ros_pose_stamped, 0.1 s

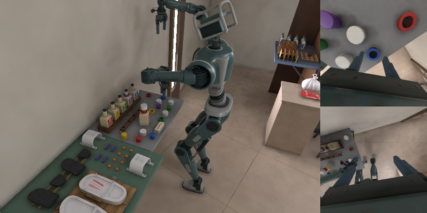R 505 -237 463, 0 0 -100, 0 -100 0, 110. L 376 2 42, 1 0 -100, 62 -78 1, 54. Base. Camera -225 1368 985, 34 -74 -58, -91 -42 1
right_pose: {position: {x: 0.5052, y: -0.2370, z: 0.4629}, orientation: {x: 1.000, y: 0.000, z: 0.000, w: 0.000}}
right_gripper: {position: 0.1100}
left_pose: {position: {x: 0.3762, y: 0.0020, z: 0.0417}, orientation: {x: 0.944, y: 0.330, z: 0.005, w: 0.003}}
left_gripper: {position: 0.0545}
base: {forward: 0.0000, left: 0.0000, turn_left: 0.000}

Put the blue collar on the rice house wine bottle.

right_pose: {position: {x: 0.5052, y: -0.2373, z: 0.4628}, orientation: {x: 1.000, y: 0.000, z: 0.000, w: 0.000}}
left_pose: {position: {x: 0.3761, y: 0.0025, z: 0.0378}, orientation: {x: 0.944, y: 0.329, z: 0.002, w: 0.001}}
base: {forward: 0.0001, left: 0.0000, turn_left: 0.000}
